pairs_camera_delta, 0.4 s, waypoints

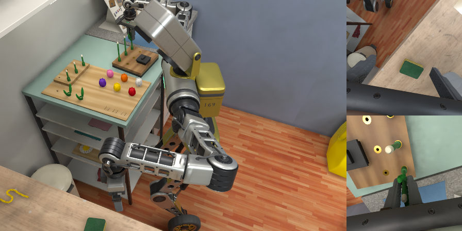R -240 -449 1672, -5 67 74, -89 -36 27, 14. L -170 236 921, -5 67 74, 11 74 -67, 110. Base. Camera 1056, 5 -67 -74

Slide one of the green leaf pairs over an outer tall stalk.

R: position x=-1 y=+18 z=+20 rotation rx=+0.0 ry=-0.1 rz=+0.1 grip=+12 | L: position x=+0 y=+0 z=+0 | base forward=+0 left=+0 turn_left=+0.0
